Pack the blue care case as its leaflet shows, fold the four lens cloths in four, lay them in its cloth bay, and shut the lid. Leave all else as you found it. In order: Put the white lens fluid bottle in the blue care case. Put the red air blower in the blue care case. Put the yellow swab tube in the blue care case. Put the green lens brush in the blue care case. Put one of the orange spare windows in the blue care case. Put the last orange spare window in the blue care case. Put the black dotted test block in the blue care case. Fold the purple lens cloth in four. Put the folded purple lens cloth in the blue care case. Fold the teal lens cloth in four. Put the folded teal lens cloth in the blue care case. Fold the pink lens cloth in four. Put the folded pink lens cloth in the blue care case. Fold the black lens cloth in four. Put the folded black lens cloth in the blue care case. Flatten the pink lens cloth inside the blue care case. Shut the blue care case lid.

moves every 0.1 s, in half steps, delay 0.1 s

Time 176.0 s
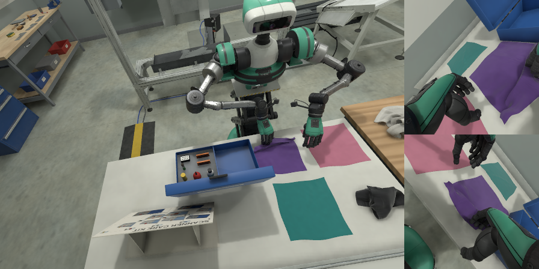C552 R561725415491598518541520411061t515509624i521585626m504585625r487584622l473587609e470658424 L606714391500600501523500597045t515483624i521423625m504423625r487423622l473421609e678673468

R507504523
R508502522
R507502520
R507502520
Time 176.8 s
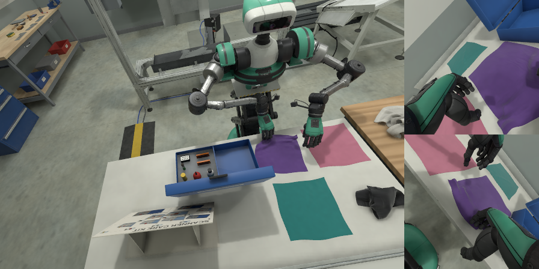C552 R563725422491598518541520411060t515509624i521584626m504585625r487584622l473587609e473659423 L606714391500600501523500597045t515483624i521423625m504423625r487423622l473421609e678673468

hold
R501502502
Rm500500501
R500496500t500505500i500494501m500495501r500495500l500495500 L499500498m500501500
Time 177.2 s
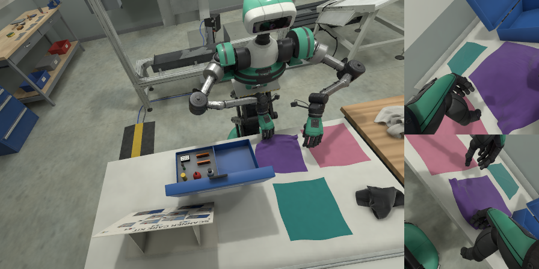C552 R563725423491598518541521411060t515509624i521584625m504584625r487584622l473587609e473659423 L606714391500600501523500597045t515483624i521423625m504423625r487423622l473421609e678673468

R500484497m500495500 L493504498499502498500e499496496
R499474490500500500500i499494501m500495500r500495500l500496500 L489506496499506498500
R498470483497502500500t500504500i500496500m500496500r500496500l500496500 L485508495500506500500
R493478474496502498500t500501500i500499500m500499500r500494500l500494500 L483508496501506502500
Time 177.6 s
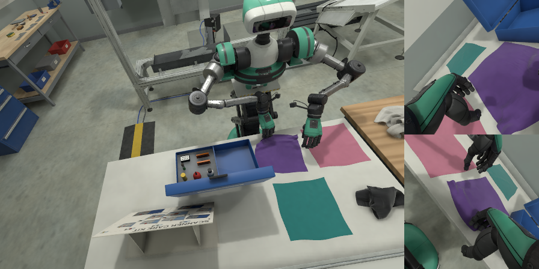C552 R563720421491598518540520411047t515515624i521577626m504578626r488578622l473580609e472657423 L604715390500600500526500597045t515483624i521423625m504424625r487423622l473421609e677673467

R491486465493504498500t500507499i500496499m500498499r500494500l500493500 L482508497500508500500
R488494458492504497500t500499500i500499500m500499500r500501500l500501500 L483508496500508500500
R488496455492504497500t500505500i500497500m500497500r500502500l500503500 L482508494500508500500
R486498456492504497500t500499500i500502500m500499500 L482508494500508500500
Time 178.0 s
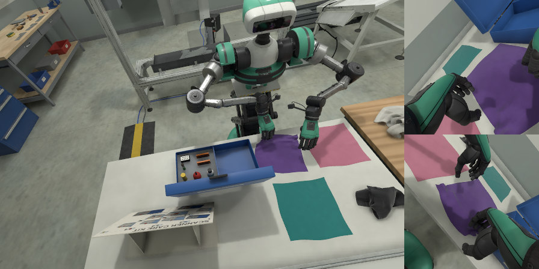C552 R561719413493599513539515409043t515517624i521575625m504576625r487576622l472578609e469656425 L601717389500600500530500595045t515483624i521423625m504424625r487423622l473421609e675674465

R488498458492504497500r500501500 L485510495498506501500
R488498458492504497500i500502500m500501500 L489512496498506501500
R489496457492504497500 L489512499500506500500
R489496457489504496500 L489514499
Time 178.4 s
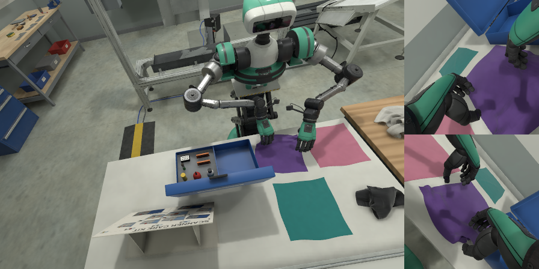C552 R559718404496600508536509407044t515517624i521576625m504576625r487577622l472579609e466655426 L598719389500600500535500594045t515483624i521423625m504424625r487423622l473421609e674676464

R488498458489506496500 L490516498500502500500
R486500459492506497500 L496516498
R487502461492504497500 L497516500
R491510468493502498500 L497518500
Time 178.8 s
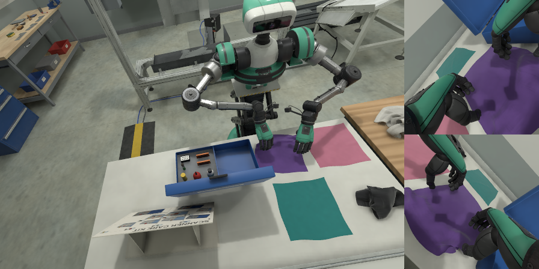C552 R557718395499600502533502406044t515517624i521576625m504576625r487577622l472579609e464655428 L597723388500600500536500593045t515483624i521423625m504424625r487423622l473421609e673677463

R495522478496502498500 L497520500
R497530487 L497518500498500501500
R498532494497500500500 L500516500
R497528497497500500500 L500512500
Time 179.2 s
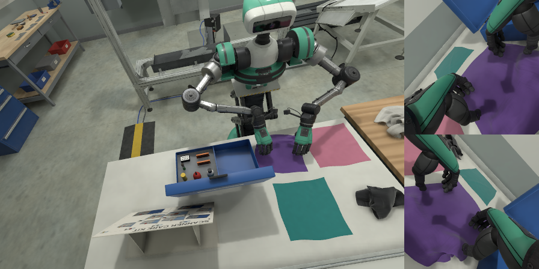C552 R556724391499600500533500405044t515517624i521576625m504576625r487577622l472579609e464658428 L596726388499600499536501593045t515483624i521423625m504424625r487423622l473421609e672679464

R500520500 L500508500
R500512500
L500502500
R498502501
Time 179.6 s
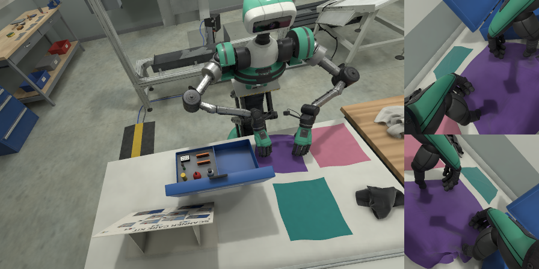C552 R556727391500600499533499405045t515517624i521576625m504576625r487577622l472579609e465659428 L596728388499600499536501593045t515483624i521423625m504424625r487423622l473421609e672679464

hold
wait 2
Rt500505500i500495500m500495500r500495500l500496500 Lt500495500i500505500m500505500r500505500l500505500
Rt500510500i500489500m500490500r500489500l500490500 L500500500t500489500i500511500m500510500r500511500l500510500
Rt500512500i500488500m500488500r500488500l500489500 Lt500488500i500512500m500512500r500512500l500512500
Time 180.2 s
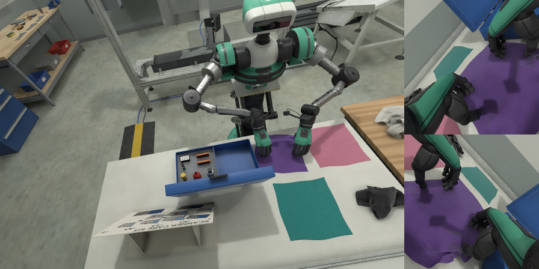C552 R556727392500600499533499405036t515521624i521571626m504571625r487572622l472574609e465659428 L596728388499600499536501593035t515478624i521428626m504429625r487428622l473426609e672679464

R499504498i500494500m500495500r500494500l500495500 Lt500498500i500502500m500501500r500506500l500506500
Rt500502500i500496500m500496500r500497500l500496500 Lt501492498i500505499m500502499r500506500l500506500
Rt500502500 Lt501485496i500508498m500504499r500505500l500506500
Rt500501500m500499500r500495500l500494500 Lt502483496i500510498m500506499
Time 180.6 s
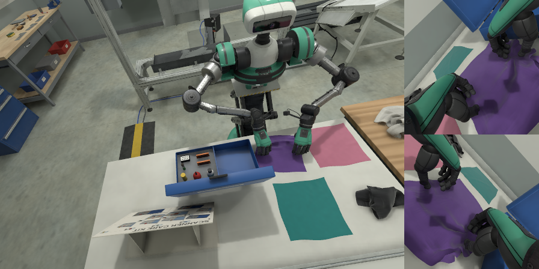C552 R556726391500600499533499405021t515528624i521564626m504564625r487565622l472567609e465659428 L596728388499600499536501593016t515467623i521437625m504435625r487438622l473436609e672679464

Rt501508498i500494498m500498499r500494500l500493500 L500500500t501489497m500504499
Rt502515496i499491497m500496498r500494500 Li500504499m500504500r500503500l500502500
Lt500500501i500501500r500503500l500503500
R500500500t501507498 Lt499504502m500501500r500503500
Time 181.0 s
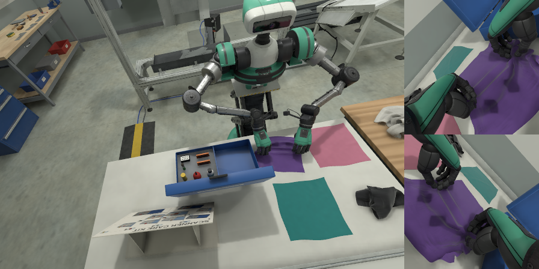C552 R556727391500600499532499405003t516540621i520556623m504560624r487558622l472560609e465659428 L596728388499600499536501593000t516457620i521444623m504441624r487441622l473439609e672679464

Rt499500500i500499500m500499500r500499500l500499500 Lt499505502i500499501r500503500l500503500
Rt499497501i500501501m500500501r500499500l500498500 Lt499505502m500500501r500503500
Rt499495502r500498500 Lt500505502i500498501l500502500
Rt500495502l501498500
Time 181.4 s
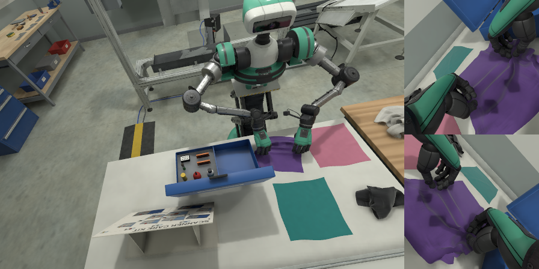C552 R556727391500600499532499405005t516538622i520556624m504560624r487557622l472558609e465659428 L596728388499600499536501593006t515463623i521442624m504440625r487445622l473442609e672679464

Rt500496502i501501501m500500501r500498500 Lt500502501r500501500l500502500
Rt500496501i501501501 Lr500501500
Rl500499500 Lt500501500
Rt500498500m500499500r500499500l500499500 Lr500501500
Rt500504499i500497499m500498499l500499500 L500496500t500504501i500497501m500497501r500496500l499496501
Rt501511497i499494498m500497499 L500492500t500511501i500489501m500490501r500491500l499488501
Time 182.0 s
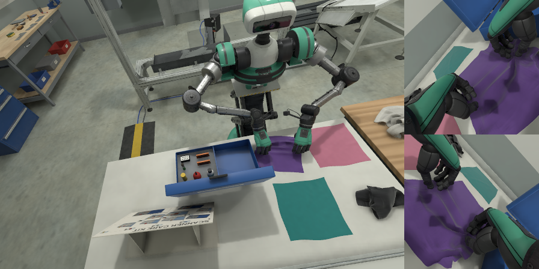C552 R556727391500600499532499405009t515534623i521557625m504559625r487554622l473556609e465659428 L596728388499600499536501593009t515465624i521441625m504441625r487446622l473444609e672679464

Rt501514496i499493498m500496499 Lt500517501i500483501m500487500r500480500l500481500
Rr500499500 Lt500515500i500485500m500487499r500484500l500486500
Rt501509497i500495498m500497499l500499500 Lm500491499l501490499
Rt501510497i500494498m500497499r500498500l500498500 Lm500495500r500494500l500493499
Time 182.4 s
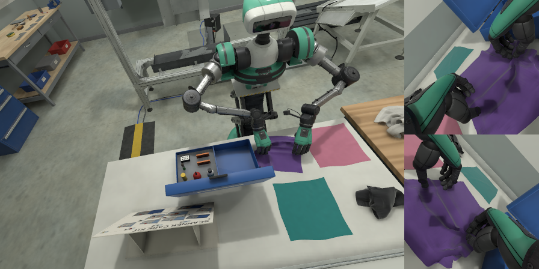C552 R556727391500600499532499405000t516540622i520554624m504556624r487554622l473556609e465659428 L596727388499600499536501593042t515482625i521424626m504426625r487427622l472426610e672679464

hold
Ri500493498 Lr500497500
Rt501510496m500497499r500499500l500499500
Rt501511496l500499500
Ri499492497r500499500l500499500
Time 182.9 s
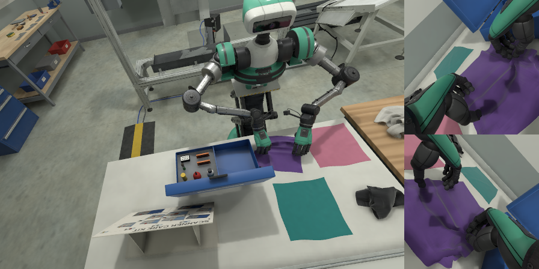C552 R556727391500600499532499405000t516540623i521554625m504555624r487551622l472553609e465659428 L596727388499600499536501593046t515484625i521423626m504423625r487422622l472420609e672679464

Rm500497499l500499500
Rr500499500 L500502500502500499500
L500504500
Rm501497499 L500506500
hold
L500502500
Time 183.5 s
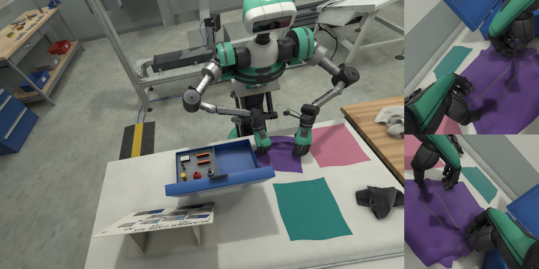C552 R556727391500600499532499405000t516541623i521554625m504554625r487551622l472553609e465659428 L596728388500600500536500593046t515484625i521423626m504423625r487422622l472420609e672679464

Rm500497499 L500502500
Lt500499500
Rt501512496l500499500
hold
Rr500499500
Ri499491497m500496498 Lt500495500i500505500m500505500r500505500l500505500
Lt500490500i500511500m500510500r500510500l500511500
Rt501512495 Lt500488500i500513500m500512500r500512500l500513500
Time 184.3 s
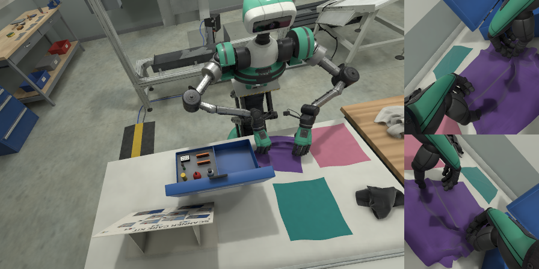C552 R556727391500600499533499405000t516541623i520554625m504554625r487550622l472552609e465659428 L596728388500600500536500593038t515480625i521428626m504428625r487427622l472426609e672679464

Lt500489500i500506500m500505500r500506500l500505500
Rl500499500 Lt500496500i500504500m500504500r500505500l500504500
Ri500491497 Lm500501500r500503500l500503500
Lt501494498i500506499m500504499r500507500l500508500
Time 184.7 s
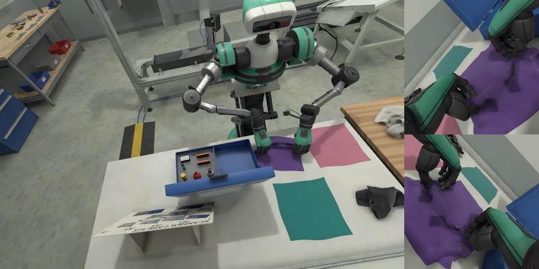C552 R556727391500600499533499405000t516540623i520554625m504554624r487550622l472551609e465659428 L596728388500600500536500593021t515472625i521436626m504435626r487436622l472434609e672679464

Rt501513495 Lt501487496i500509497m500505498r500507500
Rr500499500 Lt501487496i500508497l500505500
Lt500493498i500504499
Lt500500501i500500501m500500501
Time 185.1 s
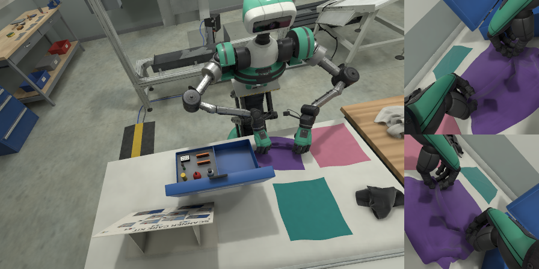C552 R556727391500600499532499405000t516540623i521554625m504554624r487549622l472551609e465659428 L596728388500600500536500593002t516459621i521444623m504440624r487443622l472441609e672679464

Lt500504502i500499501r500501500l500501500
Ri499491497 Lt500504502m500500501r500502500l500502500
Lt499503501m500501500r500503500l500503500
Lt499502501i500500501
Rm500496499 Lt499502501
Lt500502501
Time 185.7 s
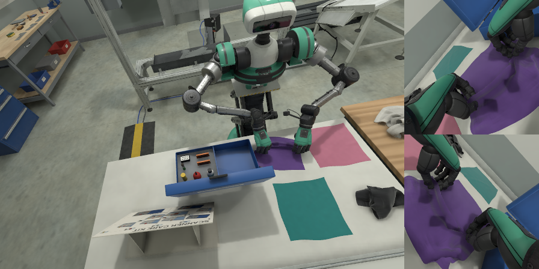C552 R556727391500600499533499405000t515540623i520553625m504553625r487549622l472551609e465659428 L596728388500600500536500593008t515465624i521444625m504441625r487446622l472444609e672679464

Ri500491496 Lt500501500m500501500r500501500l500501500
Rt501514495r500499499l500499500 Lt501495498i500503499m500503500
Lt501489496i499506498m500504499r500501500l500501500
Lt501486496i499507498m500504499
Rt501514495 Lm500503499r500501500l500501500
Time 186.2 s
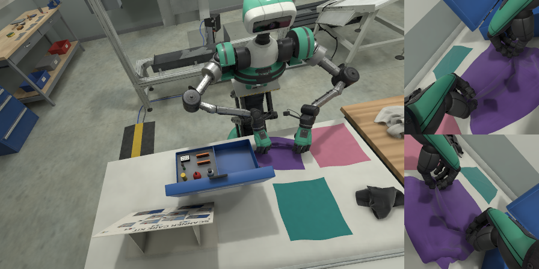C552 R556727391500600499532499405000t516540623i521554625m504553625r487548621l472550609e465659428 L596728388500600500536500593000t516459622i520446624m504444624r487447622l472445609e672679464

Lt501490497i500506498
Lt501490496i500508497m500503499r500502500l500502500
Lt501490496
Ri499490497 Lm500502500
Lr500501500
R500498500 L500498500t501489496i499509497l500501500
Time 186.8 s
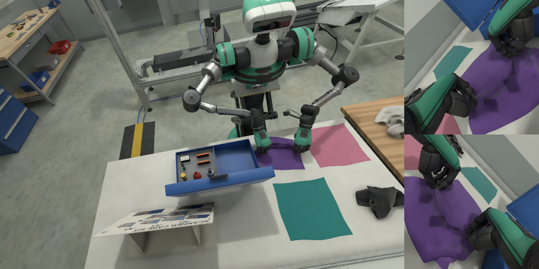C552 R556727391500600499533499405000t515540624i520553626m504553625r487548621l472550609e465659428 L596728388500600500536500593000t516458622i521445625m504447624r487449622l472447609e672679464

R500490500t501515494i500490496m501496498 L500488500
R502476499r500499500 L500476500m500502500r500501500
R503462497e500476494 L502464499l500501500
R505456496503500500500m500496498e500474494 L503458497t501488496i500510497
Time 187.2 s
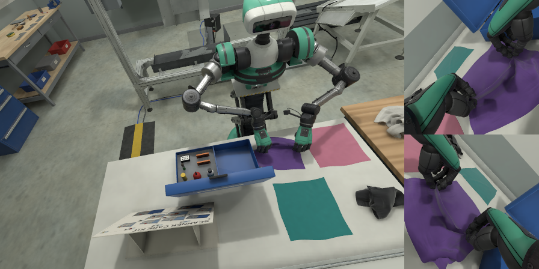C552 R556722391500600499532499405000t515540623i521553626m504553625r487547621l472550609e464657428 L596724388500600500536500593000t515459623i521446625m504448624r487450622l472448609e672678463

R506452489503498500500 L505454496500498500500r500501500
R506454482500496500500 L503454492500496500500m501502499l500501500
R505456478500494500500 L504456489500494500500t501487495i499511496m501503499r500502500
R503456476500494500500 L504456486500494500500l500501500
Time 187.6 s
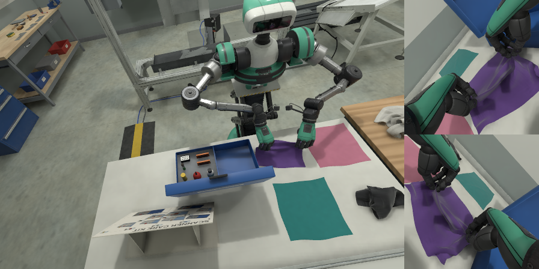C552 R557713388499600500535500406000t515540623i521553626m504552625r487547621l472550609e464652427 L597715387500600500533500594000t516458623i522446626m504448624r487451622l472449609e672676461

R505454475500494500500 L505456485500494500500e498480483
R505456478500494500500 L505456485500494500500l500501500
R506456476500494500500 L505454485500494500500
R505456475500496500500 L504456486500496500500
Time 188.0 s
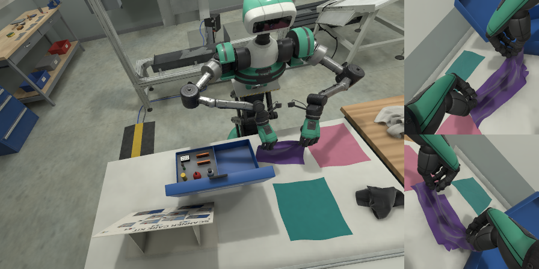C552 R558705383499600500539500408000t515540623i521553626m504552625r487547621l472550609e465648427 L598706383500600500529500596000t516458623i522446626m505448625r487452622l472450609e672672458

R505456475500496500500 L504456486500496500500
R505456478500494500500 L502456487500494500500
R505456478500494500500 L504454486500494500500
R503458476500494500500 L504458486500494500500
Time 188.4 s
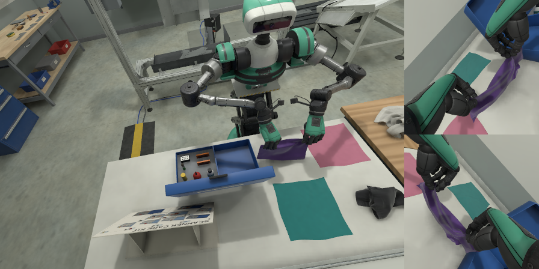C552 R559695378499600500542500409000t515540623i521553626m504552625r487547621l472550609e466645426 L599697380500600500526500597000t516458623i522446626m505448625r487452622l472450609e671669455

R503464479 L502462487500496500500
R504468483499496498500 L502468490500496500500
R502474487 L503474492
R501482492500498500500 L502482496500498500500
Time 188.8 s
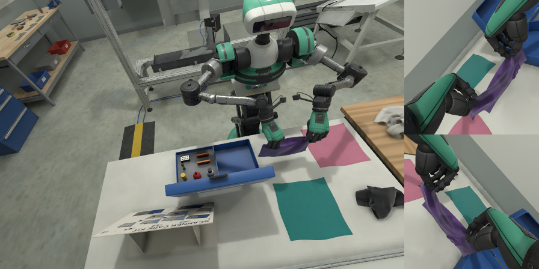C552 R560689374500600499545500411000t515540623i521553625m504552625r487547621l472550609e467643425 L600690378500600500523500597000t516458623i522446626m505448625r487452622l472450609e669667452

R502490496 L500490497
hold
L500500500
hold
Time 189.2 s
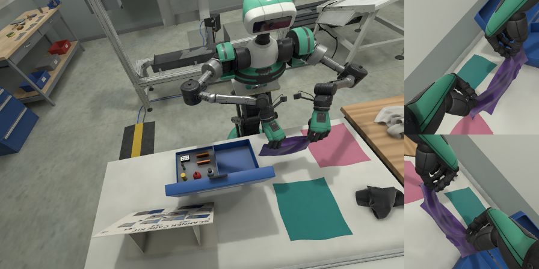C552 R560688374499600500545500411000t515540623i521553625m504552625r487547621l472550609e468642425 L600689378500600500523500597000t516458623i522446626m505448625r487452622l472450609e669667452

hold
hold
hold
hold
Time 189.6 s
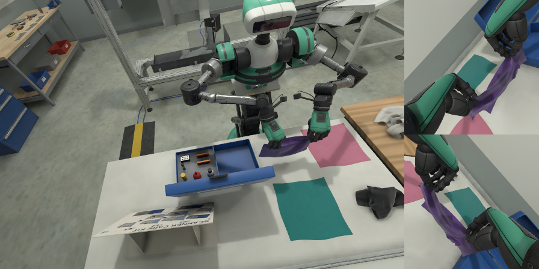C552 R560688374499600500545500411000t515540623i521553625m504552625r487547621l472550609e468642425 L600689378500600500523500597000t516458623i522446626m505448625r487452622l472450609e669667452

hold
hold
hold
hold
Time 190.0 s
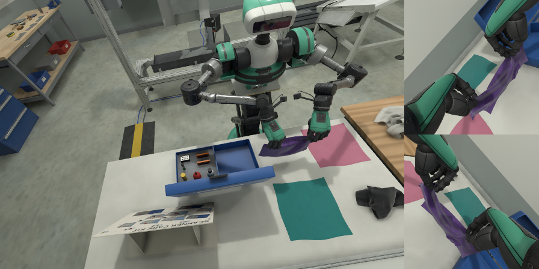C552 R560688374499600500545500411000t515540623i521553625m504552625r487547621l472550609e468642425 L600689378500600500523500597000t516458623i522446626m505448625r487452622l472450609e669667452

hold
hold
hold
hold
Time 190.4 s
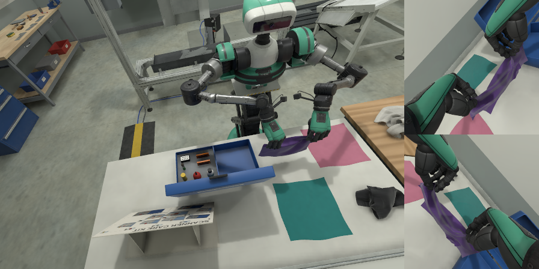C552 R560688374499600500545500411000t515540623i521553625m504552625r487547621l472550609e468642425 L600689378500600500523500597000t516458623i522446626m505448625r487452622l472450609e669667452

R500500503 L500500503
R499502511 L500502513
R500502524 L500504524
R500504534 L499504533
R501504538 L500504537
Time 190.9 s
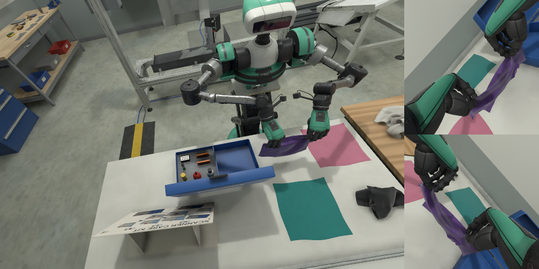C552 R560688377499600500545500411000t515540623i521553625m504552625r487547621l472550609e466643426 L599690381499600500523500597000t516458623i522446626m505448625r487452622l472450609e671667454

R501506538 L501506538
R500506537e492492507 L501506538
R500506537e488494508 L501506538
R500506540 L501504538
